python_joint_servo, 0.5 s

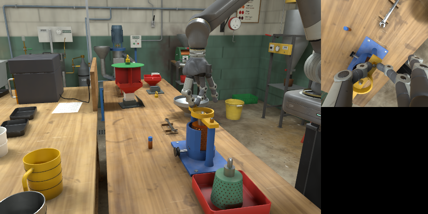R joints 27 17 2 112 -16 59 118, 498 -201 202, 0 0 -100, -93 -37 0, 11, tips 0 -18 176, 30 99 175, 0 16 178, -30 96 176. Torso joints 813. Camera 982 648 486, -35 -89 -30, -93 37 0
arm.servo_j([0.463, 0.299, 0.036, 1.958, -0.287, 1.029, 2.065])
arm.gripper.move(0.011)
arm.move_thumb(0.000, -0.018, 0.176)
arm.move_index(0.030, 0.099, 0.175)
arm.move_middle(0.000, 0.016, 0.178)
arm.move_ring(-0.030, 0.096, 0.176)
torso.move(0.813)

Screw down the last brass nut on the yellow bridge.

arm.servo_j([0.571, 0.303, 0.157, 1.953, -0.334, 1.037, 1.232])
arm.gripper.move(0.022)
arm.move_thumb(0.000, -0.024, 0.176)
arm.move_index(0.030, 0.122, 0.160)
arm.move_middle(0.000, 0.021, 0.178)
arm.move_ring(-0.030, 0.120, 0.161)
